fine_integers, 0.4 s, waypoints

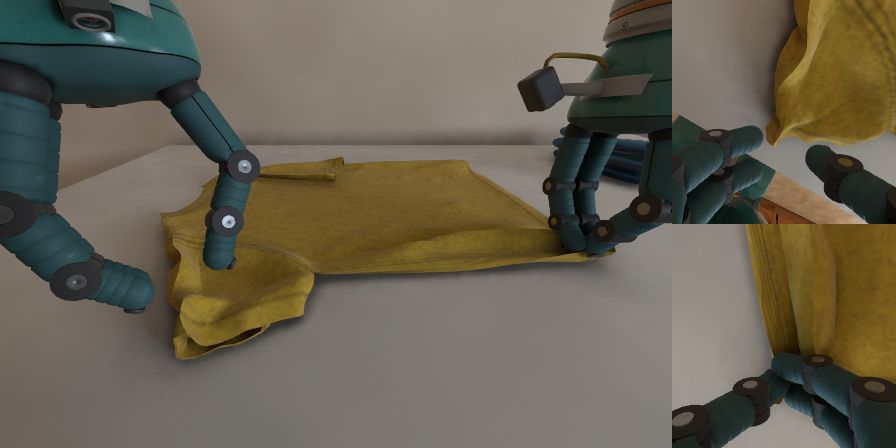R 388 -221 824, -14 -1 -99, 99 -1 -14, 0, tips 0 -5 144, 12 1 144, -12 7 147. L 310 89 857, -27 -22 -94, 64 -77 0, 26, tips 0 22 145, 12 -21 146, -12 -21 147. Base. Head 0 29. Camera 188 0 946, 88 0 -48, 0 -100 0
38792,-22069,82365,-21632,-21379,1637,0,0,-536,14407,1151,80,14412,-1151,713,14669,30998,8945,85690,28023,10185,-5041,2609,0,2229,14550,1152,-2116,14648,-1151,-2066,14673,0,0,0,0,4985

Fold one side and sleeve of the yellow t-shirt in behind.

38781,-22069,82369,-21633,-21380,1638,18,0,260,14010,1151,-140,14362,-1151,-71,14301,31228,8985,86603,26956,13392,-3934,3813,0,2817,14550,1152,-2706,14648,-1151,-2687,14673,4,2,0,1,4982
